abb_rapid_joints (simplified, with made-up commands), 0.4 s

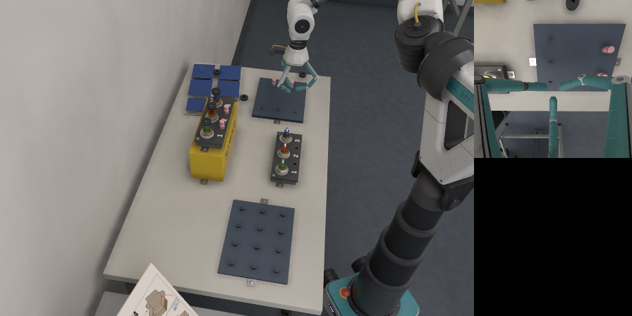R joints 62 125 -101 110 -85 53 -48, 125 -596 88, 0 1 -100, -87 -50 0, 24, tips 0 -19 167, 16 9 167, -16 10 167. Torso joints 479. Base. Camera 743 461 1063, -25 -63 -74, -94 35 2
MoveAbsJ [62.0,125.0,-101.0,110.0,-85.0,52.8,-48.3], v10, fine, tool0;
g_MoveTo 24.3;
Set_thumb [0.0,-18.6,167.3];
Set_index [16.1,9.2,167.4];
Set_middle [-15.7,9.6,167.1];
Set_torso [479.5];
Set_base [0.0,0.0,0.0];

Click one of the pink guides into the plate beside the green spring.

MoveAbsJ [68.3,125.9,-110.0,93.1,-76.7,52.3,-69.5], v300, fine, tool0;
g_MoveTo 24.2;
Set_thumb [0.0,-18.5,167.2];
Set_index [15.8,8.9,167.2];
Set_middle [-15.8,9.6,167.0];
Set_torso [480.4];
